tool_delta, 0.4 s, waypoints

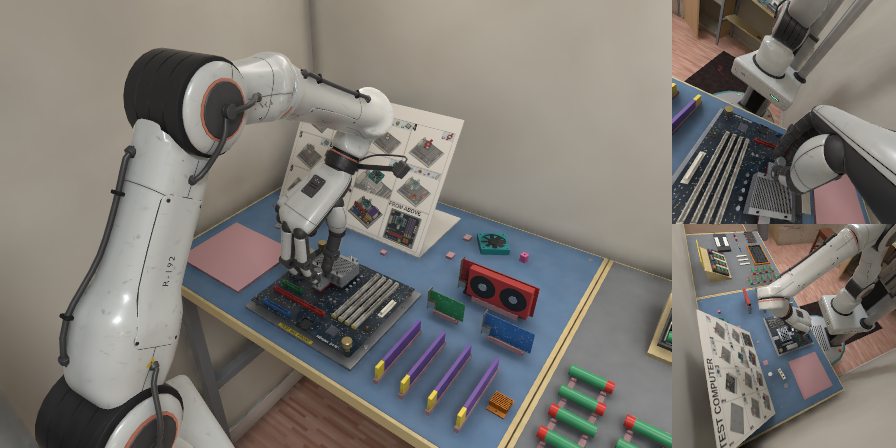R -55 591 732, 0 100 0, -79 1 -61, 14, tips 22 48 177, 34 84 178, 8 84 179, -14 60 80, -31 59 73. Base. Camera 667, -2 56 83, 100 4 0

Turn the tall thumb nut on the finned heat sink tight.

R498499500500500403505t500497500i500502500m500503500r500500501l500499501 B500500500
